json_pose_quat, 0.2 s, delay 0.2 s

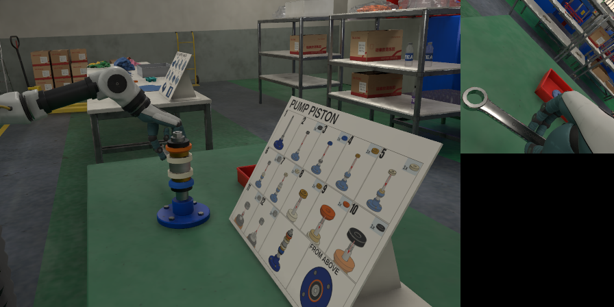R 600 -299 904, 5 -7 -100, 100 -2 5, 14, tips 15 31 124, 23 60 125, 6 60 125, -10 43 56, -22 42 51. Base. Camera 333 -1316 1209, 38 88 -29, 91 -40 -4
{"arm": {"position": [0.600, -0.299, 0.904], "rotation": [0.040, 0.714, 0.699, -0.007], "gripper": 0.014, "thumb": [0.015, 0.031, 0.124], "index": [0.023, 0.060, 0.125], "middle": [0.006, 0.060, 0.125], "ring": [-0.010, 0.043, 0.056], "little": [-0.022, 0.042, 0.051]}, "base": [0.000, 0.000, 0.000]}

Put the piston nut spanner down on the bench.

{"arm": {"position": [0.595, -0.303, 0.854], "rotation": [0.044, 0.752, 0.657, -0.014], "gripper": 0.000, "thumb": [0.018, 0.056, 0.114], "index": [0.021, 0.046, 0.119], "middle": [0.005, 0.048, 0.119], "ring": [-0.010, 0.043, 0.055]}}
